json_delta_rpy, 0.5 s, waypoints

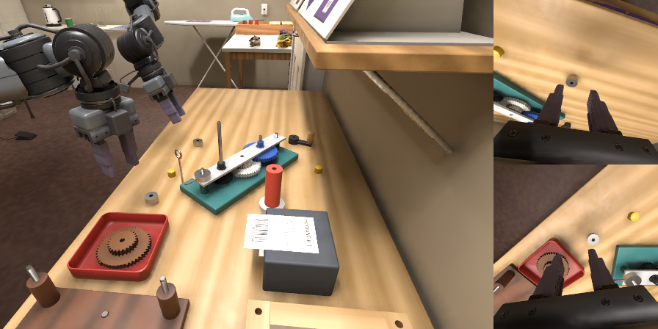R 271 -158 122, 1 -1 -100, 45 89 0, 41. L 285 151 96, 40 2 -92, -8 100 -1, 40. Base. Camera 559 -579 409, -8 84 -54, 100 9 0

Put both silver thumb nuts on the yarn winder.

{"right": {"position": {"x": 22.8, "y": 28.2, "z": -72.9}, "rotation": {"roll": 0.3, "pitch": 0.3, "yaw": -22.6}}, "left": {"position": {"x": 48.1, "y": -1.8, "z": -49.2}, "rotation": {"roll": -0.7, "pitch": 20.5, "yaw": 0.8}}, "base": {"forward": 0.0, "left": -0.1, "turn_left": 0.0}}
